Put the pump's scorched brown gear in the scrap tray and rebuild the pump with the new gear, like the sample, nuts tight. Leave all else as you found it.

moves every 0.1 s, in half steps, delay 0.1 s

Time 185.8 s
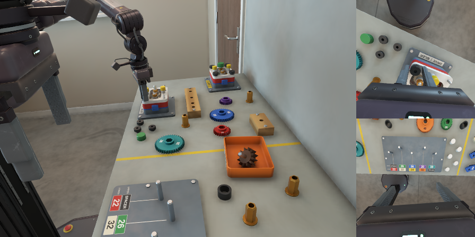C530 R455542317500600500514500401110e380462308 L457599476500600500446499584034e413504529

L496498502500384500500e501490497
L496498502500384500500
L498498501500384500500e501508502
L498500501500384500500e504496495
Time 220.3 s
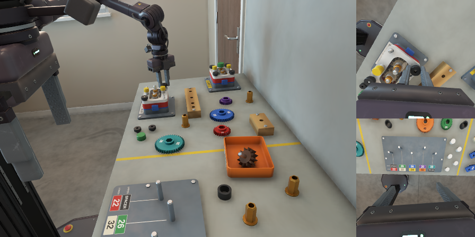C530 R455542318500600500514500401110e380462307 L476598504500600500592500539026e412499529

L498502501500610500510
L497502499500568500508
L497502499500524500500
hold
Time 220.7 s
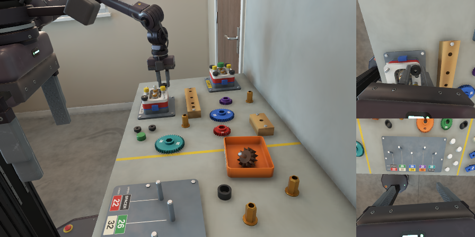C530 R455542318500600500514500401110e380462307 L476599504500600500599500486036e412497528

hold
L498498501
hold
hold
hold
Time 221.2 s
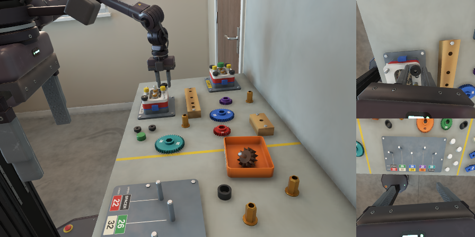C530 R455542318500600500514500401110e380462307 L476599504500600500599500486034e412497528

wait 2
L498498501500450500500
L498498501500400500500
L496500502500386500500
L496500502500384500500
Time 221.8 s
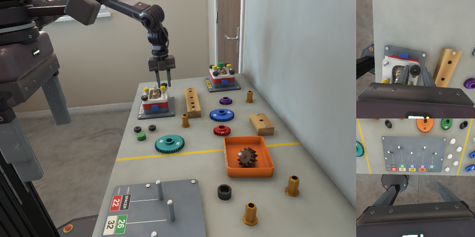C530 R455542317500600500514500401110e380462307 L476599504500600500594500534034e412501530

L497498499500384500500
L497498499500384500500e501512502
L497498499500384500500
L498498501502384499500
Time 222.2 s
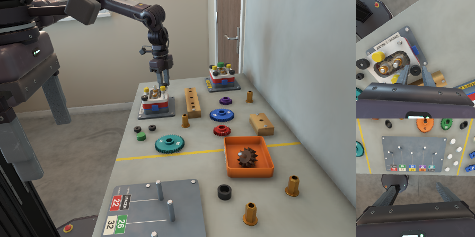C530 R455542318500600500514500401110e380462307 L476599504500600500533500594034e411505531

L498500501502384499500e504504498
L498500501499384498500
L498498501499384498500e504494495
L496498502500384500500
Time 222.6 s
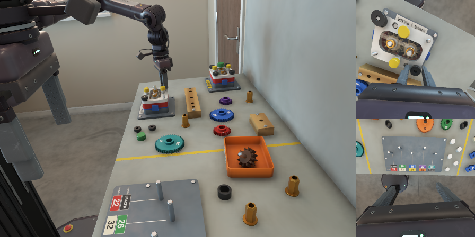C530 R455542318500600500514500401110e380462307 L476599504500600500447500585034e411505531

L497496499500384500500e506498494
L497500499500384500500e506498494
L500498500500384500500
L497500499500384500500e504502498
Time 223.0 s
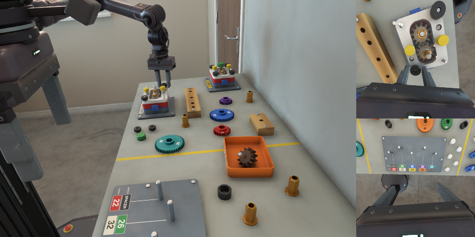C530 R455542318500600500514500401110e380462307 L476598504500600500400500502034e411506531

L496500502500384500500e502500499
L498498501500384500500e504494495
L498498501500384500500
L497498499499384498500e502506499
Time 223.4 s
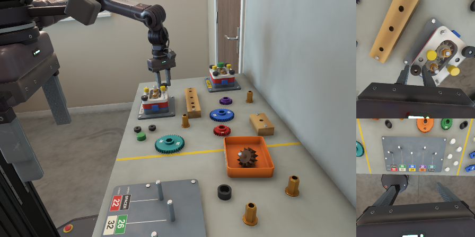C530 R455542318500600500514500401110e380462307 L476598504500600500427500431034e411505531

L496500500499382498500e500498500
L498498501500384500500
L498498501500384500500e505510497
L498500501500392500483
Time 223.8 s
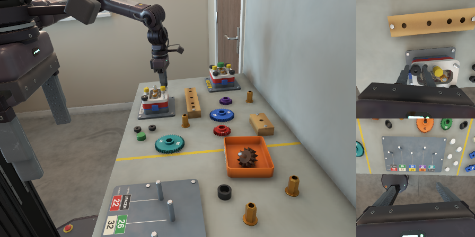C530 R455542318500600500514500401110e380462307 L476598504500600500508500400034e411506531

L498498501500434500500
L496498500500476500500
hold
hold
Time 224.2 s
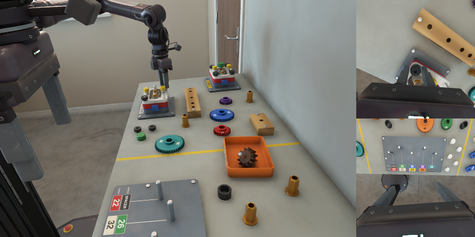C530 R455542318500600500514500401110e380462307 L476598504500600500547500412027e411508532

L498500501
L498500501500508500500
L498500501500550500500
L498500501500596500500e507482492
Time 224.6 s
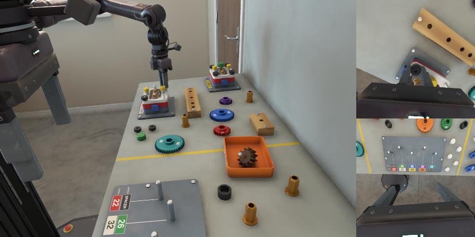C530 R455542317500600500514500401110e380462307 L476598504500600500540500408025e411507532

L498500501500614500500
L498500501500616500500
L498500501500618500500
L498500501500618500500e508478489
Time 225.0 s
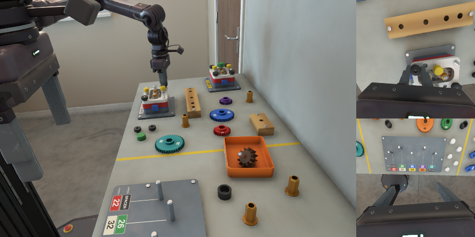C530 R455542317500600500514500401110e380462307 L476598504500600500457500410025e411504531

L498500501500618500500
L498500501500618500500
L498500501500616500500
L498500501500616500500
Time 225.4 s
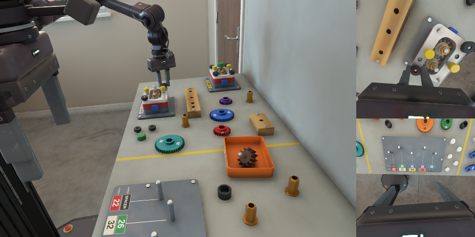C530 R455542317500600500514500401110e380462307 L476598504500600500401500488025e412499529

L498500501500618500500e506500494
L498500501500618500500e504506498
L498500501500618500500e504504498
L498500501500618500500
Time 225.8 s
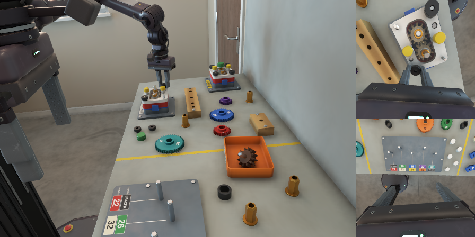C530 R455542318500600500514500401110e380462307 L476598504500600500422500562025e412499529

L498500501502618499500e504502498
L498500501502616499500
L498500501500618500500e504504498
L498500501500618500500
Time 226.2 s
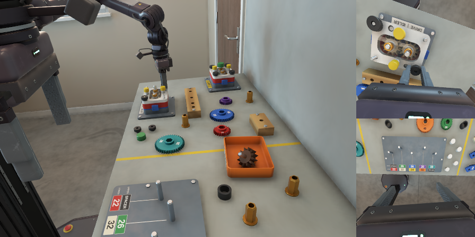C530 R455542318500600500514500401110e380462307 L476598504500600500500500600025e412499529

L498500501502618499500e504504498
L498500501500618500500
L498500501500618500500e504504498
L498500501502618499500e504504498
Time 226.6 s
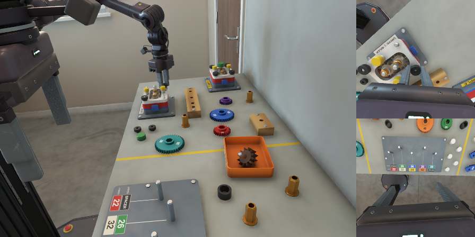C530 R455542318500600500514500401110e380462307 L476598504500600500578500562025e412499529

L498500501502616499500
L498500501500608500510
L498500501500568500509
L498500501501524497500
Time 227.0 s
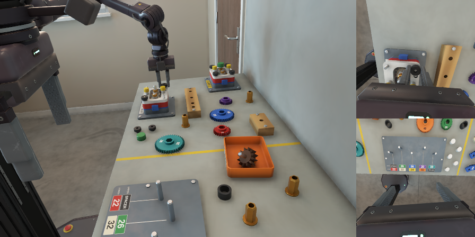C530 R455542318500600500514500401110e380462307 L476599504500600500599500486025e413497528

hold
L498498501500500500500
hold
hold
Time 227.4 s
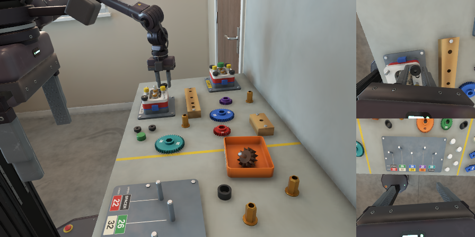C530 R455542318500600500514500401110e380462307 L476599504500600500598500481034e412497528

hold
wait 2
L498500501500450500500
L498500501500400500500
L496500502500384500500
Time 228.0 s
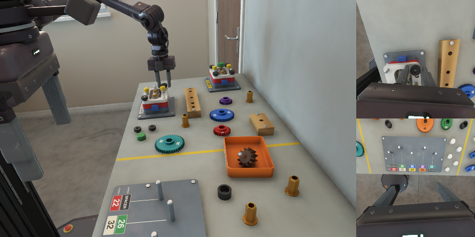C530 R455542317500600500514500401110e380462307 L476599504500600500600500507034e412499529

L496498502500384500500
L496498500500382500500
L498500501500382500500e503514501
L498500501499382498500
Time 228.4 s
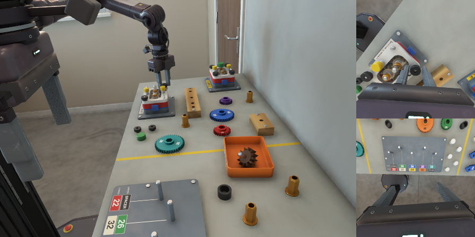C530 R455542318500600500514500401110e380462307 L476599504500600500547500588034e412504530

L497498499499382498500
L496498500500384500500e504506498
L498500501500384500500e508498494
L500498500500382500500e506496494
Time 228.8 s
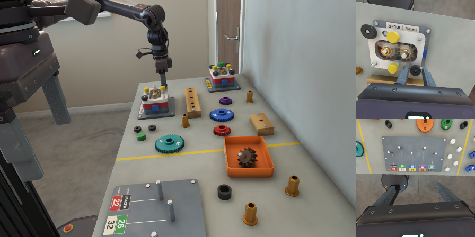C530 R455542318500600500514500401110e380462307 L476599504500600500471500596034e411505531

L497498499500382500500e506498494
L497498499500384500500
L497500499500384500500e506498494
L498500501500382500500
